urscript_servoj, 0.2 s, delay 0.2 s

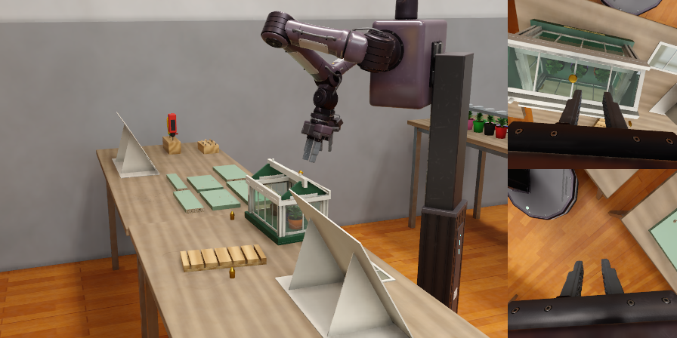R joints 94 45 -121 109 -63 -6 48, 416 -201 212, 0 0 -100, 97 24 0, 26. L joints 105 15 -126 129 -72 -12 79, 323 136 254, 15 25 -96, -86 51 -1, 30. Torso joints 923. Base. Camera -529 1904 732, 50 -83 -26, -86 -52 -1
servoj([1.6447, 0.7818, -2.1096, 1.9099, -1.0929, -0.1098, 0.8450]) # right
rq_move(195) # right
servoj([1.8343, 0.2674, -2.2044, 2.2486, -1.2612, -0.2048, 1.3779]) # left
rq_move(184) # left
set_torso([0.923])
set_base([0.000, 0.000, 0.0000])

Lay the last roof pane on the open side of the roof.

servoj([1.6496, 0.7836, -2.1073, 1.9124, -1.0981, -0.1055, 0.8459]) # right
servoj([1.8101, 0.3614, -2.2553, 2.4069, -1.2946, -0.2274, 1.7256]) # left
rq_move(146) # left
set_torso([0.920])
set_base([0.000, 0.000, -0.0003])
